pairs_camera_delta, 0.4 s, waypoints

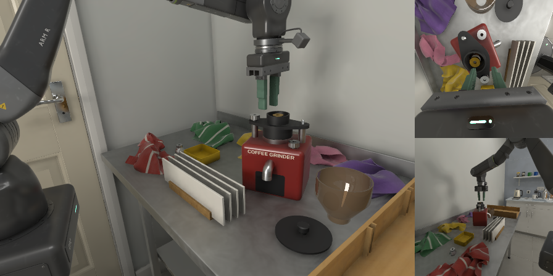R 153 -89 651, 7 94 35, -74 28 -61, 35. Base. Camera 396, -7 -93 -35

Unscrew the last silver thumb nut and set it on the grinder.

position x=-18 y=-5 z=+21 rotation rx=+3.5 ry=+45.5 rz=+17.1 | base forward=+0 left=+0 turn_left=+0.0
